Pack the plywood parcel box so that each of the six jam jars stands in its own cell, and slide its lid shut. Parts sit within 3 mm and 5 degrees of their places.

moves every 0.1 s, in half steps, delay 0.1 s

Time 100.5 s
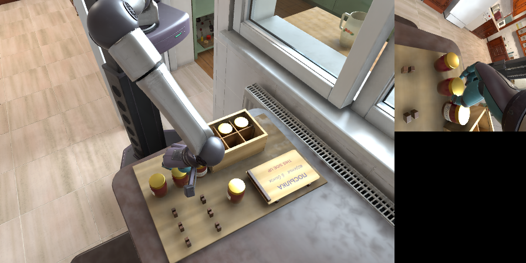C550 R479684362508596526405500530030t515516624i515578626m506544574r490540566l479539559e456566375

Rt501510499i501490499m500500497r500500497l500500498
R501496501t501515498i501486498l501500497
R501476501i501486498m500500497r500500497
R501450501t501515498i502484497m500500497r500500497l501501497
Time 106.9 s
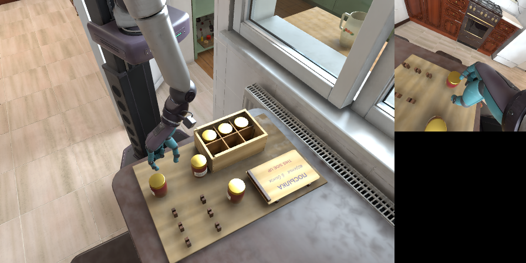C550 R467673359517595475412504453031t515515625i515579625m506544574r490540566l479539560e465538388

R456504465479476496500
R471502478486484497500
R486500489
hold
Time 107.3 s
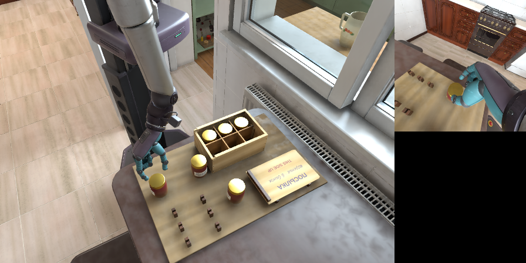C550 R462674354522592468417500444031t515515625i515579625m506544574r490540566l479539560e460541385

hold
hold
R499512501t499495500i500505500
R499526501
R499538501t500495500
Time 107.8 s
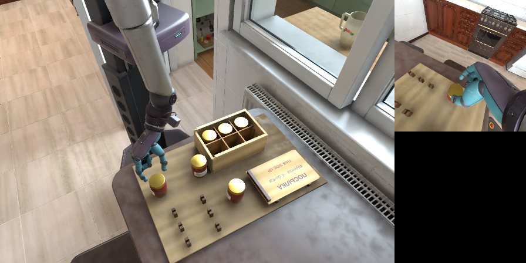C550 R462675354522592468417500444034t515513625i515581625m506544574r490540566l479539560e460543384

R499540501
R499538501
R500532503
R499520501
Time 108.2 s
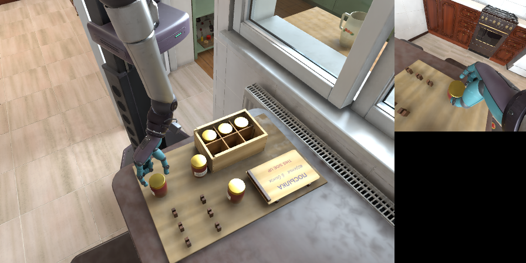C550 R462682354522592468417500444038t515510625i515583625m506544574r490540566l479539560e461550381

hold
hold
hold
Rt500506500i501495500
R500500503
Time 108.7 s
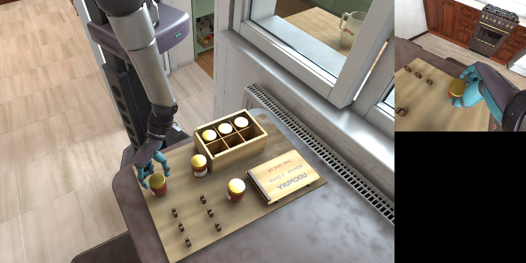C550 R461684354522592468417500444038t515510625i515583625m506544574r490540566l479539560e461551380

Ri500495500
Rt500504500i500495500
Ri500495500
Rt500501500i500498500
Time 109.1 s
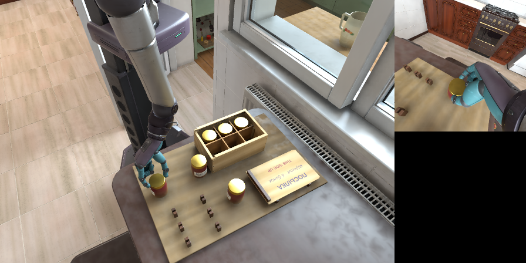C550 R462684354522592468417500444030t515515625i515578626m506544574r490540566l479539560e461551380

Rt500506499i500493499m500500498r500500499l500500499
Rt501512498i501488498m500500497r500500497l500500497
R499494501t501514498i502486498m500500497l501500497
R499476501t501515498i502484498m500500497r500500497
R499450501m500500497r500500497l501501497
R499416501m500500497e487418540
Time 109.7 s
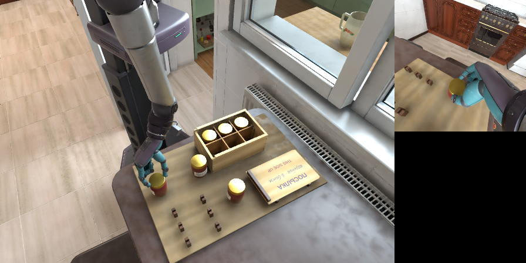C550 R461681354522592468417500444028t515516625i516576626m506544570r490540562l479539556e461548382

R503390503i501485497m500500497r500500497
R513378510499496499500m500500497r500500497l500500498
R531386519499492499500
R561422537500486500500t501516497m500500497r500501497l500500498
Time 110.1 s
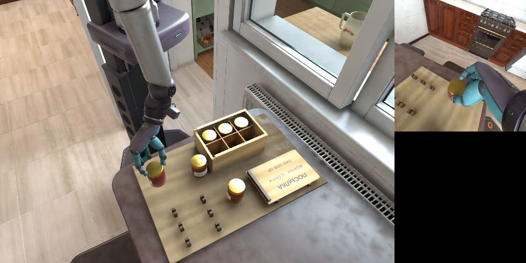C550 R463664355523592468418500443028t515516625i515576625m506544567r490540559l479540554e459534390

R591460552500480500500
R611488563500476500500
R617498566500474500500m500501498r499501499l500501499e558508515
R617500569500474500500
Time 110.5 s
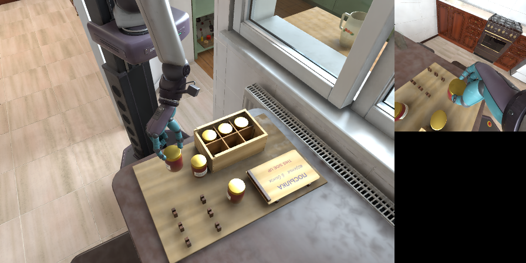C550 R479657363526592471425500434028t515517624i515576625m506544564r491541557l479540552e466525398

R617502569500474500500
R617502569500474500500r500502499l500501499
R619500567500474500500
R619500567501474499500
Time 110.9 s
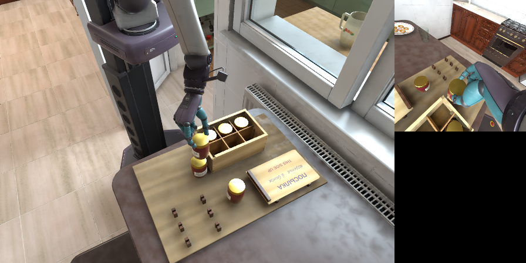C550 R500658375530592475437500423029t515517624i515576625m506545563r490542556l478541551e477527401

R616500567501474499500e557518522
R616500567500474500500e555520520
R617500566499474499500
R614500566500474497500
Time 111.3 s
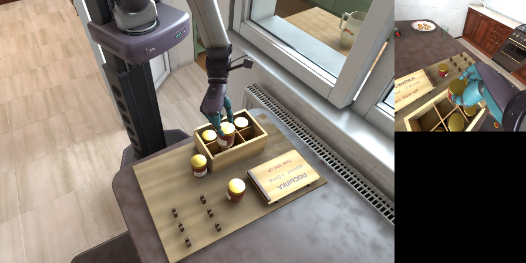C550 R523658387534592480451499413029t515517624i515576625m506545563r490543556l478542551e490530406

R607500562501476499500
R587498551501480499500
R564498537500486500500
R536498521
